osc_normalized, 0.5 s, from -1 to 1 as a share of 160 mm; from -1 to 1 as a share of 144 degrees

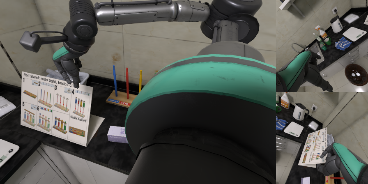R 394 -301 1180, 0 0 -100, 99 -14 0, 11, tips 14 28 124, 15 65 125, 7 44 74, -10 41 66, -22 39 60. L 386 301 1181, -1 0 -100, -99 -14 1, 70, tips 15 12 123, 15 -103 125, 6 -44 75, -10 -41 66, -21 -39 59. Base. Head -63 38. Camera 51 -77 1433, 34 -70 -63, -89 -45 2

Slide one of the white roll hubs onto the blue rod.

[0.000, 0.000, 0.000, 0.000, 0.000, 0.000, 0.76, 0.000, 0.000, 0.000, 0.000, 0.000, 0.000, 0.000, 0.000, 0.000, 0.000, 0.000, 0.000, 0.000, 0.000, 0.000, 0.000, 0.000, 0.000, 0.000, 0.000, 0.000, -0.46, 0.000, 0.000, 0.000, 0.000, 0.000, 0.000, 0.000, 0.000, 0.000, 0.000, 0.000, 0.000, 0.000, 0.000, 0.000, -0.206, 0.168, -0.108, 0.000, 0.000]
